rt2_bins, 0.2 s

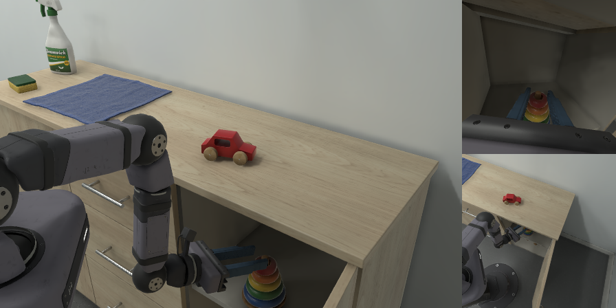R 474 315 581, 88 39 -26, 40 -92 -1, 44. Camera 331 -489 1306, 9 87 -48, 99 -11 -1

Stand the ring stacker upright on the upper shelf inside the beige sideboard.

0 107 111 134 128 128 128 167
